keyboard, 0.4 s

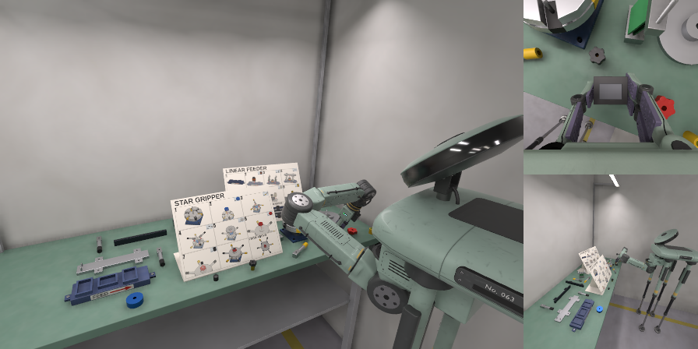R 364 662 1147, -30 91 28, 66 -2 75, 47. Base. Camera 1580, 1 33 94, 100 -3 0

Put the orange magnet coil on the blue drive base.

> a46 r36 s62 i6 q16 l13 x10
